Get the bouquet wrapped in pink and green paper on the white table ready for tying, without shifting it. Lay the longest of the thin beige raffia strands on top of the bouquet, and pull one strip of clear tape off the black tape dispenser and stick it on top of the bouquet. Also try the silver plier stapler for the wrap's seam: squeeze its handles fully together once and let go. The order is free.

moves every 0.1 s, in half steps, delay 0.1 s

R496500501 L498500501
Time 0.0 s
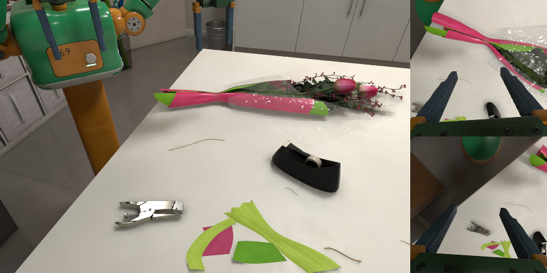C538 R433558396501600500588499547080e391521413 L505573444501600500588499547080e480526487

R497502500502502499500
R499506496503506498500
R500514490505512496500 L496498501
R503520485506520495500e493508475
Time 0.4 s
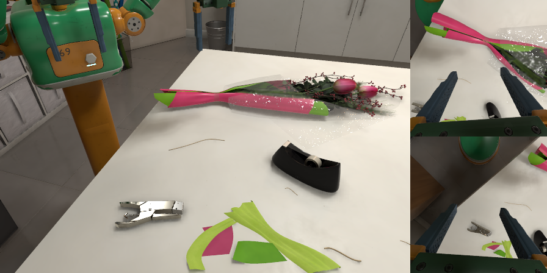C538 R434559395502600502591497542080e390522411 L505574444501600500588499547080e480526487

R506526478509526493500e493514465
R509530473513530490500e490516465
R509532470513532490500e490514467
R508530471513534490500e490514467
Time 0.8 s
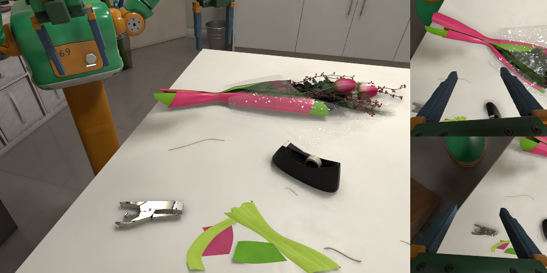C538 R436565389509599511597489521080e388525404 L505573444501600500588499547080e480526487

R508530471513534490500e488518466
R509530470511532491500e490520467
R511532469511532491500e491518472
R511532469513534490500e488520471
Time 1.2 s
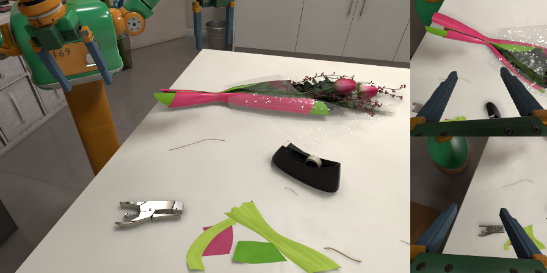C538 R439572382519597517598482495080e386529397 L505573444501600500588499547080e480526487

R509530470513534490500e485524471
R509530470513534490500
R510530467513534490500
R511530469511532491500
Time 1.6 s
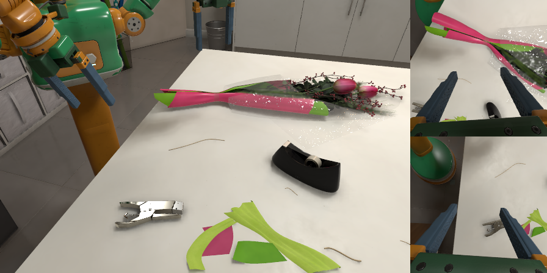C538 R442579375530593521592478468080e383534391 L505573444501600500588499547080e480526487

R511530469511532491500
R510530467513534490500
R510530467513534490500
R510530467511534491500
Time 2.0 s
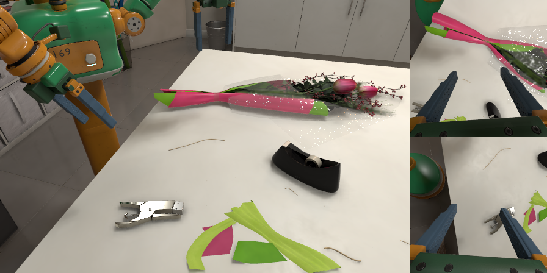C538 R445586368541588522580477444080e380539387 L505573444501600500588499547080e480526487

R510530467511534491500
R510528467513534490500
R510530467513534490500
R510530464513534490500
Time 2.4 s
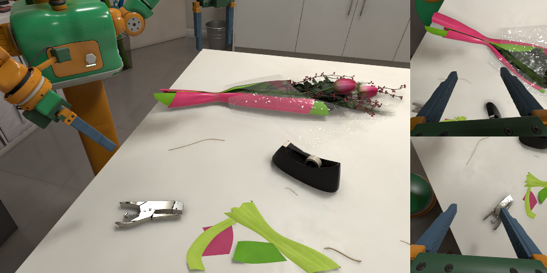C538 R447592360552583519561479424080e379544383 L505573444501600500588499547080e480526487

R510530464511534491500
R510530467511534491500
R510532467513534490500
R510536467513534490500
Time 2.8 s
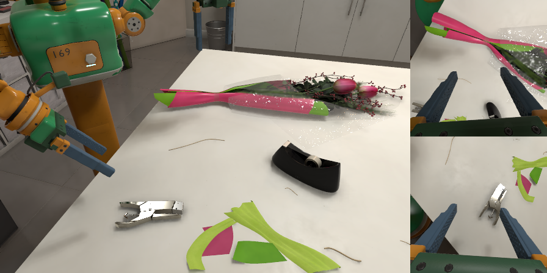C538 R450598354560579514542484411080e378548382 L505573444501600500588499547080e480526487

R508542468511534491500
R507548469511534491500
R506548472511530491500
R506546478509528493500
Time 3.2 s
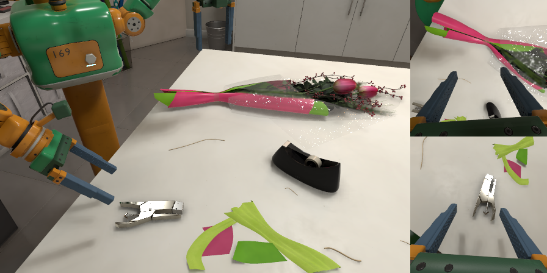C538 R452609346568573505515492401080e377556379 L505573444501600500588499547080e480526487

R505536483508522494500
R501522489505514496500
R499510496500508497500
R497504500
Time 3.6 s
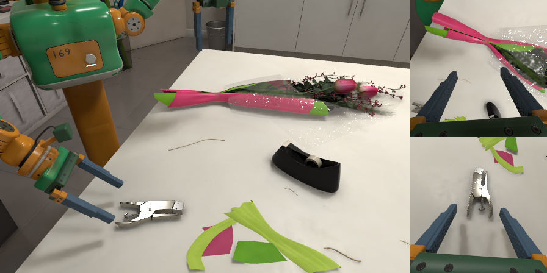C538 R453615343570571500504497400080e377560379 L505573444501600500588499547080e480526487

R497500502500500500500
hold
hold
hold
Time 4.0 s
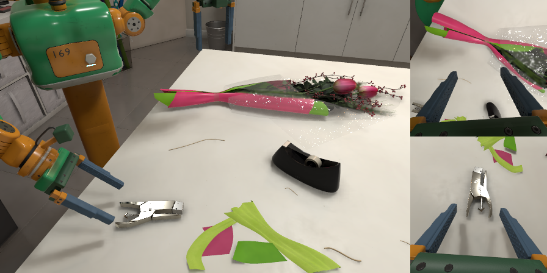C538 R453615343571571500503496400080e377560379 L505573444501600500588499547080e480526487

hold
hold
R495498504
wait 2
R497500502
R500504500499500496500
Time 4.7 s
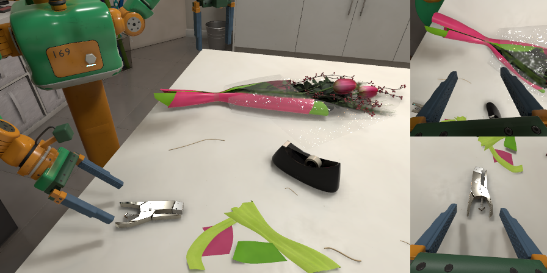C538 R453615343570571500503496400080e376560379 L505573444501600500588499547080e480526487

R503510498501500492500
R505520496501498489500
R506524495500498487500
R503526498
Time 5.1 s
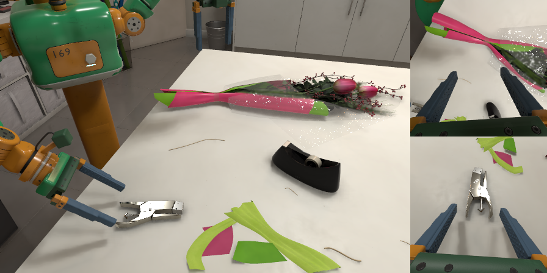C538 R454618342575566501504497400080e377566379 L505573444501600500588499547080e480526487

R500522500
R498516501499500498500
R497510502
R497504502
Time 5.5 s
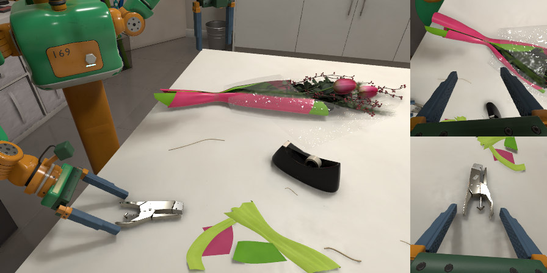C538 R455623341577564501504496400080e379570380 L505573444501600500588499547080e480526487

hold
hold
R497500502500500500460
R497500502500500500460
R497498502500500500460
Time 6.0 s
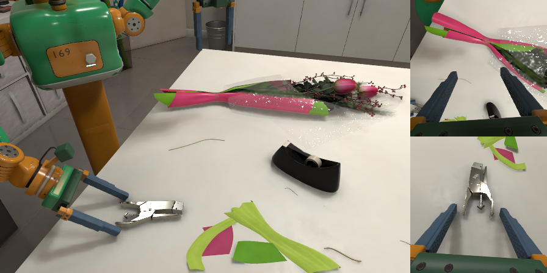C538 R455623341576564501504496400061e379570380 L505573444501600500588499547080e480526487

R497498502500500500490
R497498502500500500490
R497498502500500500490
R497498502500500500490
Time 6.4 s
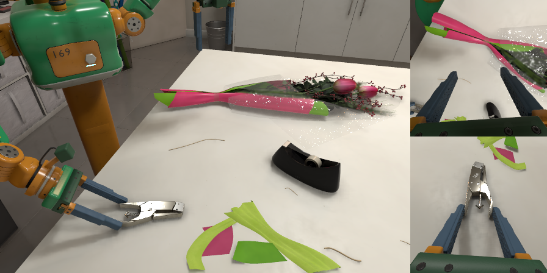C538 R455623341576565501504496400052e379570380 L505573444501600500588499547080e480526487

hold
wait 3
R497498502499500498522
hold
hold
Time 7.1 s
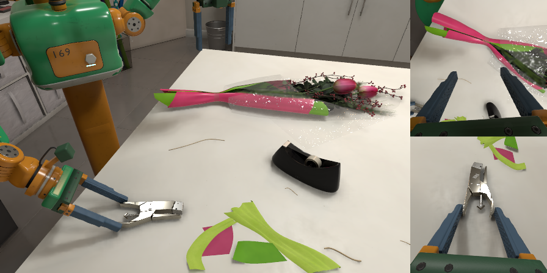C538 R455623341576564501504496400074e379570380 L505573444501600500588499547080e480526487

R497500502
R497498502 L499502498502502499500
R498490504 L500502497502506496500
R495480504500500500505 L505504493503510495500
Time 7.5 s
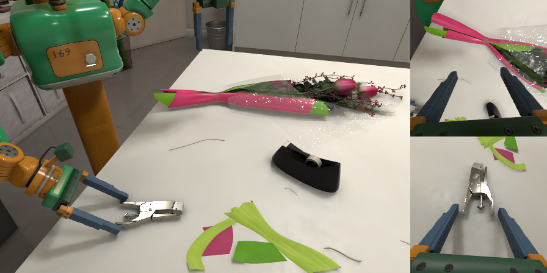C538 R455622341577564501504496400074e378569379 L506574444502600501589498545080e480526486

R492468506 L509508488505518491500
R489454511 L512510483509524488495
R479440519 L515512480510528484500
R469432529 L518514478510532484494
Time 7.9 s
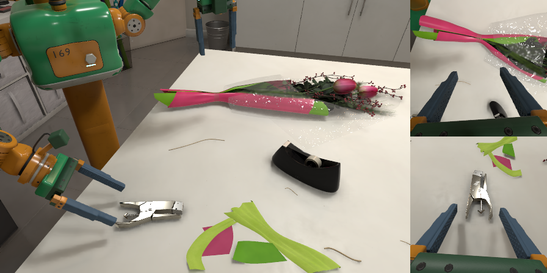C538 R453613343576565500504496400079e372561378 L509576440510599507595488529075e480525481

R461426538502500499500 L518512478510532484500e510506474
R461428541 L520512477510532484500e511508476
R464434538 L520514477510532484500e510510477
R471450531 L520514477509532483495e508510478
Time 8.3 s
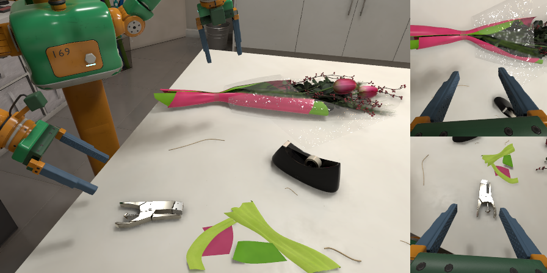C538 R445598351577564500503496400079e359546379 L514579435524596513597476504073e482526476

R480466523 L521512476509532483500e507508479
R488482514 L520512474510534484500e507508479
R495492507 L520512474510534484500e511512481
L520512474509532483496e510514484
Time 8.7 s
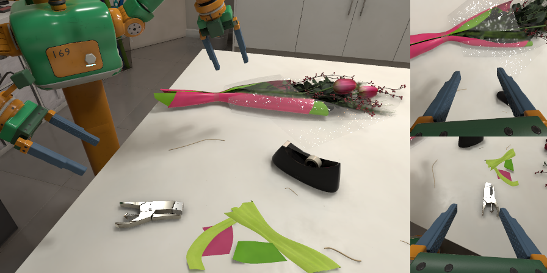C538 R443593354577564500504496400079e355543381 L518582429538592513591465478068e484528471

R498500501 L519512475509532483500e508512484
L519512475510532484497e508512484
L519512475510532484500e510516484
L519512475510532484500e510516487
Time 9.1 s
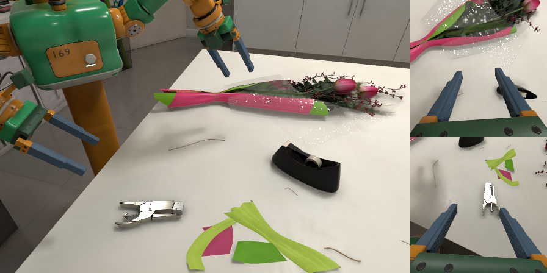C538 R443593354577564501504496400079e355543381 L523585424551585511579458454061e486531468

L520510474510532484500e507512487
L519510472510532484495
L517512474510532484500
L517512474510532484500
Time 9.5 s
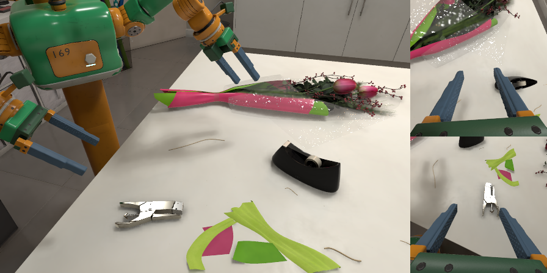C538 R443593354577564501504496400079e355543381 L528587418563578505560456434056e487533465

L517510474510534484500e508514491
L517510474510534484496e511520494
L519512472510532484500e509518493
L518512471510532484497
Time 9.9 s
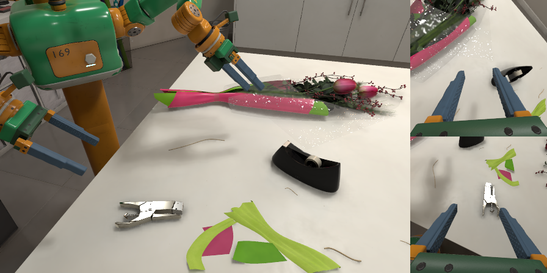C538 R443593354577564501504496400079e355543381 L532590411571570495537457418052e488536464

L516510472510532484500
L516510472510532484500
L516512472510532484500
L516512472510534484495
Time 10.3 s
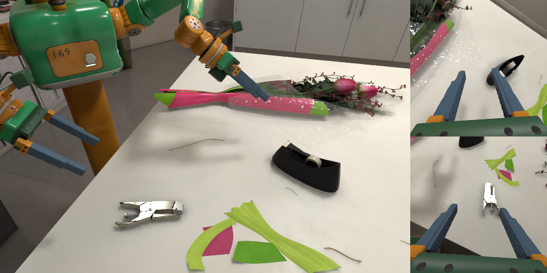C538 R443593354577564501504496400079e355543381 L536592405576563485514461409049e489537463

L515512473510534484500
L515510473510532484500
L515510470510532484500
L515512470512532483496
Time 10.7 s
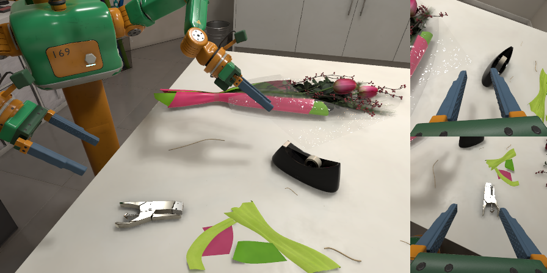C538 R443593354577564501504496400079e355543381 L540595398577556470484471406044e490540462

L513512472512532483500
L513510472510532484497
L515510473510532484500
L515512473510534484500
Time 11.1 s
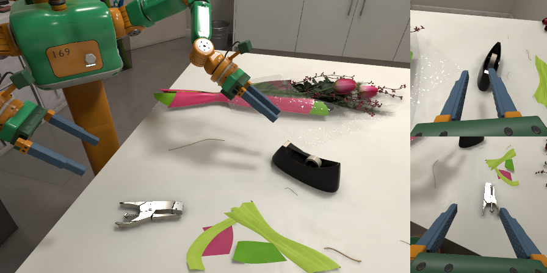C538 R443593354577564501504496400079e355543381 L543598391575550457460483410037e491543461

L513512472510534484500
L513510475512530486495
L510508477510526487500
L508506484507520489500
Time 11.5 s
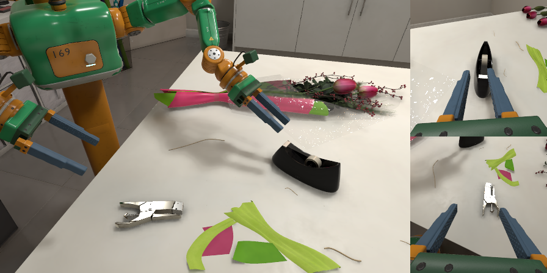C538 R443593354577564501504496400079e355543381 L546601385569547445439496421032e492546460

L505504491502514493500
L502502496502508496500
hold
hold
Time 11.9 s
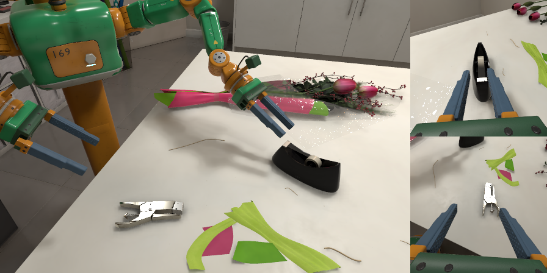C538 R443593354577564501504496400079e355543381 L547602383567546441434500425032e493548460

hold
hold
hold
L497496502
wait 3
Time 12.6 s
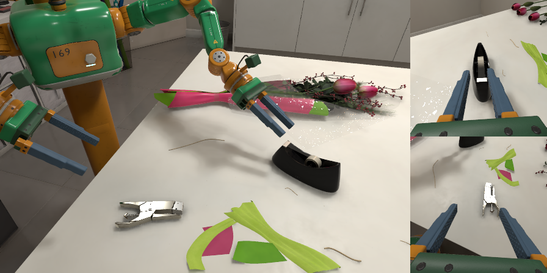C538 R443593354577564501504496400079e355543381 L547602384567546441434500425032e493547460

R498502501 L498498501
R498508501e500516497 L498496501e500506503
R497516502e500524497 Le498510504
R497524502e502530499 L496498501e494510502
R498530501e504534499 Le492510499
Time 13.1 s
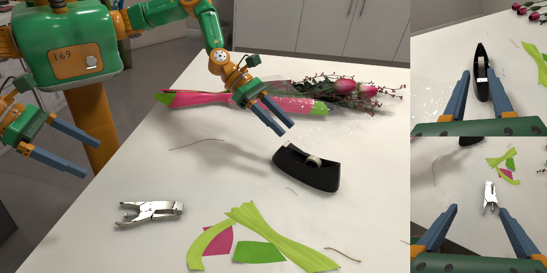C538 R443597354577564501504496400079e355547381 L547601384567546441434500425032e492549461

R497534500e504538499 Le490512500
R496536501e503538500 Le489514499
R497532502e503534500 Le490512497
R500526503e503530498 L498498501e492510496
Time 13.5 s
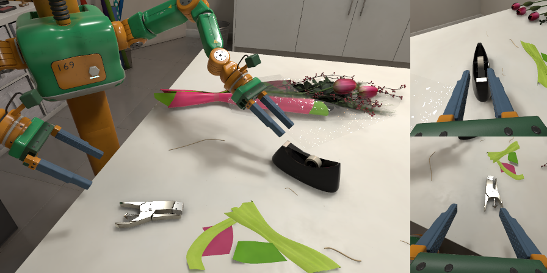C538 R442604354577564501504496400079e355554381 L547601384566546441434500425032e490551462

R498518501e503522498 L498500501e493508495
R497510502e502512499 Le496506495
hold
R498500501
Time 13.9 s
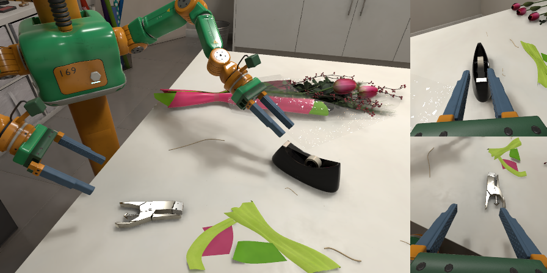C538 R443607354577564501504496400079e355557381 L547601384567546441434500425032e489552462

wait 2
L498500501
L502502499500502500500
L505506493500502500496
L510510487499502498500
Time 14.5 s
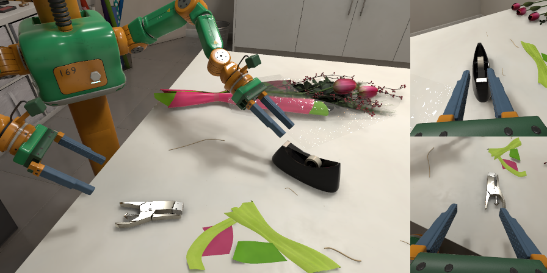C538 R443607354577564501504496400079e355557381 L548602383566546441433500426032e489553461

L515514480497504500493
L518518481497506500500
L516518482
L512518486500504500500
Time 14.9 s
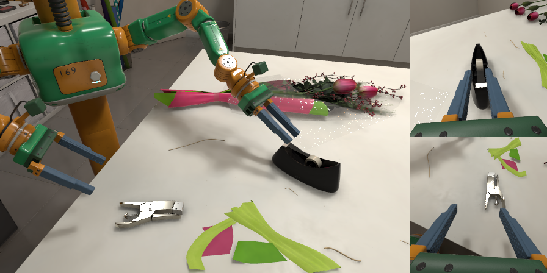C538 R443607354577564501504496400079e355557381 L552606379564545438431499428025e490558456

L508518491
L503516498
L500512500499500498497
L498508501499500498497
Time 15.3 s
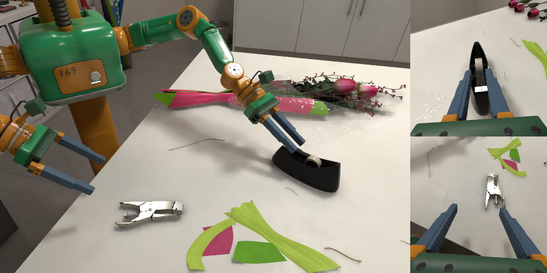C538 R443607354577564501504496400079e355557381 L554610377563545437430499429023e491561454

L497506502
hold
hold
hold
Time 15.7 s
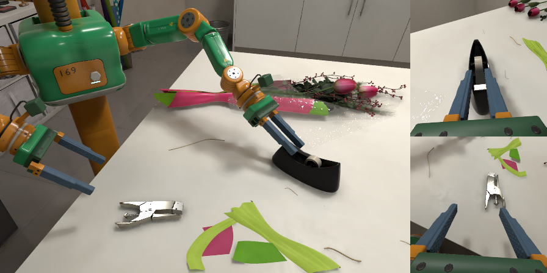C538 R443607354577564501504496400079e355557381 L554611377564545437430500429022e491562454

L498500501
L498502501500500500493
hold
L498502504500500500494
hold
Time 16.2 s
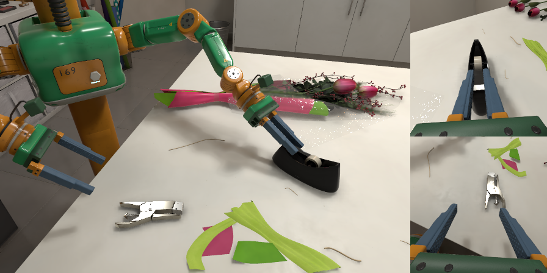C538 R442607354577564501504496400079e355557381 L554611377564545437430500429016e491563454

L498502504500500500494
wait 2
L497502502498500497500
L498500504495500494500
L500500503491500492500
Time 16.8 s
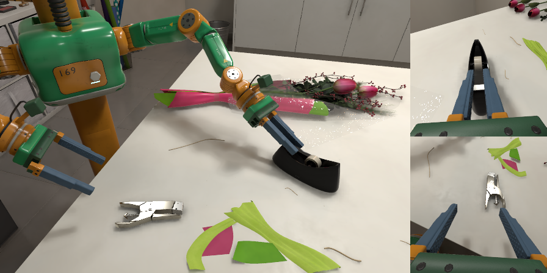C538 R443607354577564501504496400079e355557381 L554611377565543437430500428016e492564456

L500500503490500490500
L501500504490500490500
L501500502490500490500
L500500503491500489500
